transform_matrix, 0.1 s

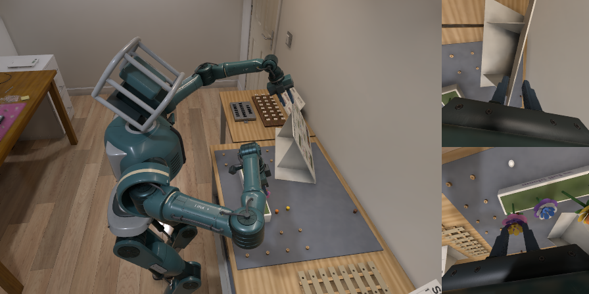R 452 -105 174, 33 0 -95, 1 100 0, 29. L 658 289 310, 48 -15 -87, 83 -25 50, 30. Base. Camera 171 -807 1000, 12 76 -64, 99 -15 2
right matrix: -0.946 0.012 0.325 0.452 0.013 1.000 0.000 -0.105 -0.325 0.004 -0.946 0.174; gripper: 0.029
left matrix: 0.292 0.828 0.479 0.658 0.956 -0.253 -0.146 0.289 0.000 0.501 -0.866 0.310; gripper: 0.030
base: 0.000 0.000 0.000

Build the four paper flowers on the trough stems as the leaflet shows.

right gripper: 0.044
left matrix: 0.293 0.828 0.479 0.663 0.956 -0.253 -0.147 0.287 0.000 0.501 -0.865 0.302
